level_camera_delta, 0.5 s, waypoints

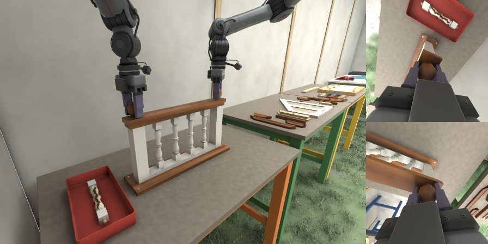R 159 167 841, 0 100 0, 34 0 94, 41. L -167 166 576, 0 100 0, -79 0 61, 41. Base. Camera 451, -1 33 94, 100 2 0

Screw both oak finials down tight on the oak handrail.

R500500500500532500515 L500500500500532500515 B500500500
